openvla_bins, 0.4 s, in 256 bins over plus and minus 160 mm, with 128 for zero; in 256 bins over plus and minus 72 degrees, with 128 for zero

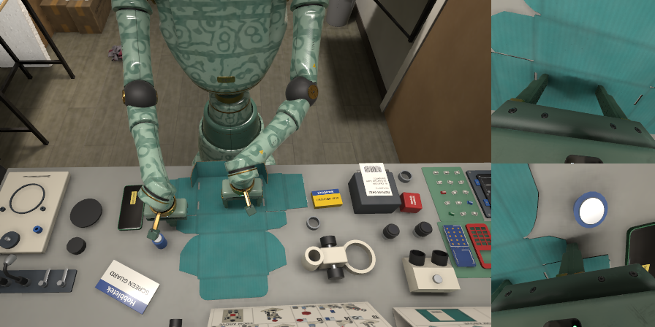R -221 179 936, -2 52 85, -100 3 -4, 0. L -10 125 966, 0 53 85, -100 5 -3, 91. Base. Camera 1683, 0 -52 -85

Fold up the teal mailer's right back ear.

133 119 113 129 141 120 0 128 128 128 128 128 128 210 128 128 128
